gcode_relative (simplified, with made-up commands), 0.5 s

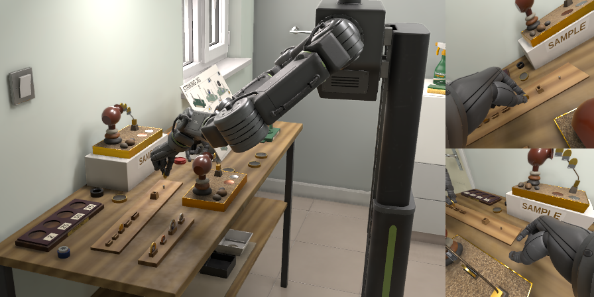R 498 -91 77, -4 60 -80, 100 6 0, 14, tips 13 20 104, 13 58 105, 5 36 62, -8 34 55, -18 33 50. L 529 125 114, 2 -21 -98, -100 5 -3, 0, tips 13 -35 105, 15 -45 106, 6 -37 52, -8 -36 47, -18 -35 42. Base. Camera 53 1550 721, 20 -92 -34, -98 -21 0

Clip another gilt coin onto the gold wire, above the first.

T1 G91 G1 X0.0 Y-0.3 Z0.0 A0.0 B0.0 C0.0 S14.1
T2 G91 G1 X-40.5 Y-98.4 Z24.0 A-0.9 B-0.7 C0.4 S0.3
